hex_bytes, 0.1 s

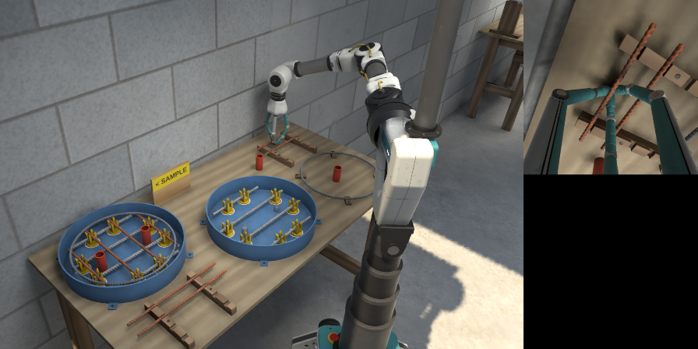R 93 1056 1747, -1 100 0, 74 0 -67, 0, tips 0 -6 199, 5 3 200, -5 3 200. Base. Camera 1073, 2 57 82, 100 -4 0

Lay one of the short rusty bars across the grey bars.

7F680B78C800800800FCB8008437DF7B17D97D184F7D97D1800800800
